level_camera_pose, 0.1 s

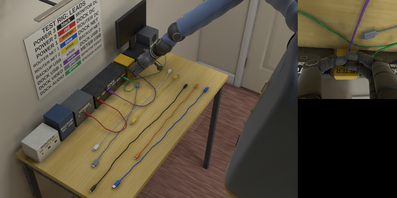R -71 1324 1591, -56 79 26, -48 -6 -88, 0, tips 0 -14 158, 15 5 157, -15 7 158. Base. Camera 1370, 0 69 72, 100 0 0
R482831648444579526452494412000t500500500i500500500m500500500 B500500500

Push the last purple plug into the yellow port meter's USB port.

R483831647443578526452494412000t500505497i500500501m500499499
